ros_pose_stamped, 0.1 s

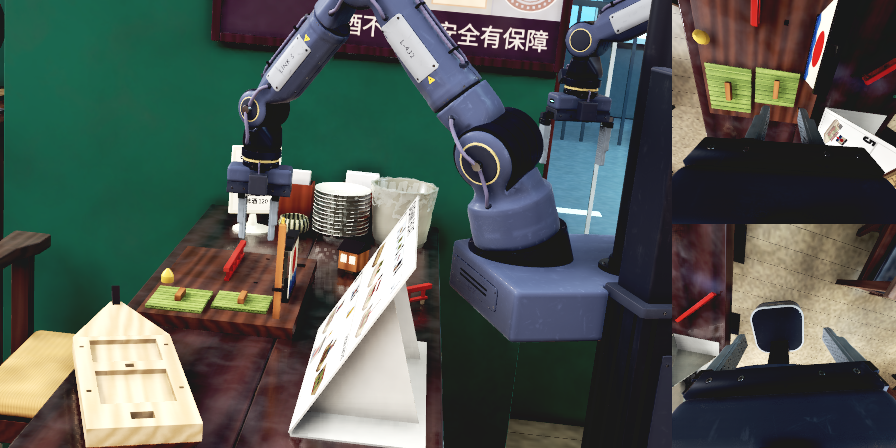R 367 -84 1059, 0 0 -100, 0 -100 0, 110. L 351 516 909, 0 -1 -100, -27 -96 1, 40. Base. Camera -1474 885 1433, 93 -26 -26, -25 -97 8
right_pose: {position: {x: 0.3674, y: -0.0844, z: 1.0592}, orientation: {x: 1.000, y: 0.000, z: -0.001, w: 0.000}}
right_gripper: {position: 0.1100}
left_pose: {position: {x: 0.3507, y: 0.5164, z: 0.9094}, orientation: {x: 0.991, y: -0.137, z: -0.001, w: 0.004}}
left_gripper: {position: 0.0404}
base: {forward: 0.0000, left: 0.0000, turn_left: 0.000}

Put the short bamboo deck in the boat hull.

right_pose: {position: {x: 0.3675, y: -0.0842, z: 1.0592}, orientation: {x: 1.000, y: 0.000, z: -0.001, w: 0.000}}
left_pose: {position: {x: 0.3491, y: 0.5339, z: 0.8612}, orientation: {x: 0.987, y: -0.159, z: 0.000, w: -0.002}}
